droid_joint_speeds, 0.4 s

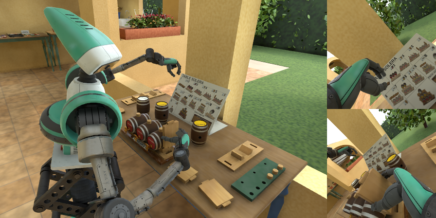R joints 7 51 -17 119 118 -38 10, 413 -68 143, -28 94 -20, 96 28 1, 84, tips 15 -2 125, 24 98 126, 6 98 126, -10 42 56, -22 42 51. L joints 64 67 -33 114 42 -71 39, 602 334 317, 42 13 -90, -90 -5 -43, 16, tips 15 -31 124, 24 -62 125, 6 -62 125, -10 -40 66, -21 -39 60. Torso joints 205. Base. Camera 60 -865 712, 32 84 -44, 94 -35 2

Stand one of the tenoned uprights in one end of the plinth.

[-0.10, -0.17, -0.02, -0.15, 0.11, -0.07, -0.25, 0.27, 0.000, 0.000, 0.000, 0.000, 0.000, 0.000, 0.000, 0.000, 0.000, 0.000, 0.000, 0.000, 0.000, 0.000, 0.000, 0.00, 0.00, 0.00, 0.00, 0.00, 0.00, 0.00, 0.84, 0.000, 0.000, 0.000, 0.000, 0.000, 0.000, 0.000, 0.000, 0.000, 0.000, 0.000, 0.000, 0.000, 0.000, 0.000, 0.000, 0.000, 0.000, 0.000]
